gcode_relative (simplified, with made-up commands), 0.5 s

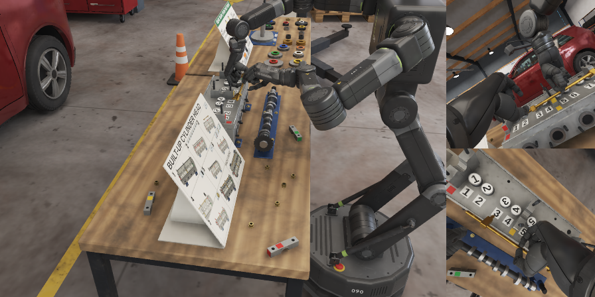R 536 -48 161, -59 7 -80, 80 6 -59, 0, tips 19 36 107, 19 53 107, 7 45 62, -10 43 56, -22 42 51. L 504 58 219, 68 -18 -71, -71 6 -70, 14, tips 15 -27 125, 15 -67 125, 6 -44 74, -10 -40 66, -21 -39 60. Base. Camera 329 1465 860, 16 -82 -55, -98 -18 -1

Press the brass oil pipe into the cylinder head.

T1 G91 G1 X0.0 Y-1.0 Z-0.8
T2 G91 G1 X0.0 Y0.0 Z0.0 A0.0 B0.0 C0.0 S13.9
